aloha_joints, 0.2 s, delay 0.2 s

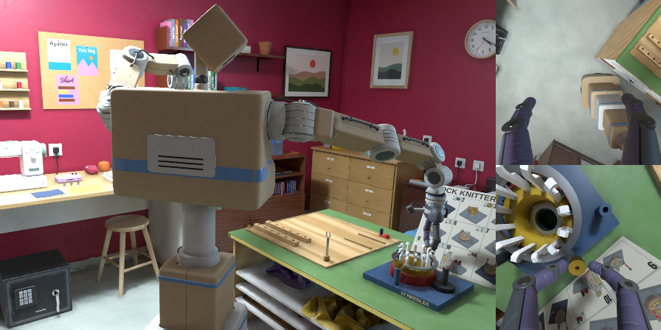R joints 74 55 -113 15 -67 32 50, 313 -687 882, 1 0 -100, 99 16 1, 30, tips 0 -24 145, 0 23 147. L joints 129 20 -125 73 -83 39 -136, 454 279 1163, 0 0 -100, 0 -100 0, 126, tips 0 75 146, 0 -74 147. Torso joints 578. Base. Camera -1069 -448 1380, 95 26 -19, 27 -96 2
[2.250, 0.355, -2.175, 1.279, -1.457, 0.688, -2.373, 1.00, 0.000, 0.075, 0.146, 0.000, -0.074, 0.147, 1.289, 0.959, -1.976, 0.268, -1.171, 0.565, 0.872, 0.24, 0.000, -0.024, 0.145, 0.000, 0.023, 0.147, 0.578, 0.000, 0.000, 0.000]

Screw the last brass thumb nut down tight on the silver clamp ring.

[2.250, 0.355, -2.175, 1.279, -1.457, 0.688, -2.373, 1.00, 0.000, 0.075, 0.146, 0.000, -0.074, 0.147, 1.338, 0.964, -1.962, 0.257, -1.245, 0.525, 0.803, 0.25, 0.000, -0.025, 0.146, 0.000, 0.024, 0.147, 0.578, 0.000, 0.000, 0.000]
